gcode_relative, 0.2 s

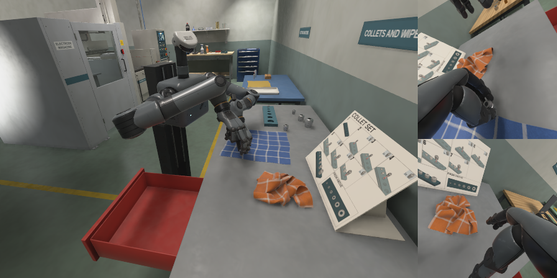R 470 -249 1039, 3 -1 -100, 88 -47 3, 96, tips 17 -13 122, 29 106 123, 6 107 125, -13 40 67. L 439 -98 906, 2 -1 -100, -79 61 -2, 12, tips 17 -31 123, 25 -61 125, 6 -59 125, -13 -42 57. Base. Camera 726 -881 1430, -46 75 -48, 87 50 -5

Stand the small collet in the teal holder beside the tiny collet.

T2 G91 G1 X30.2 Y33.8 Z4.8 A0.8 B0.6 C-0.9 S0.0
